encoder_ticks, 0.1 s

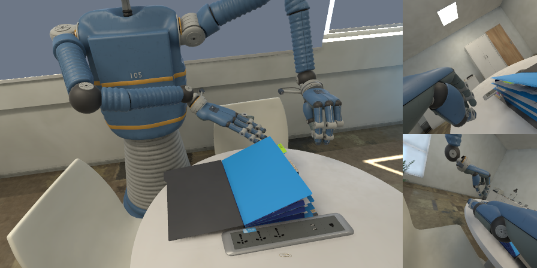R joints 72 -14 69 102 15 62 -85, 326 424 770, 4 30 -95, 64 72 25, 46, tips 92 165 119, 47 229 154, 8 245 163, -31 230 156. L joints 151 58 -41 104 -81 55 11, 562 705 874, 57 -8 -82, -81 11 -57, 5, tips 27 -59 198, 41 -90 199, 11 -91 200, -18 -64 106. Torso joints 240. Camera 1268 176 1388, -85 9 -51, 14 99 -7
2871,1884,2836,3205,2223,2748,1085,46,92,165,119,47,229,154,8,245,163,-31,230,156,3765,2714,1582,3235,1128,2679,2175,5,27,-59,198,41,-90,199,11,-91,200,-18,-64,106,240

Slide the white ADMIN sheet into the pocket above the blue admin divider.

2869,1883,2835,3203,2222,2748,1086,46,92,165,119,47,229,154,8,245,163,-32,232,154,3765,2714,1582,3235,1129,2679,2175,5,27,-59,198,41,-89,199,11,-91,200,-18,-64,106,240
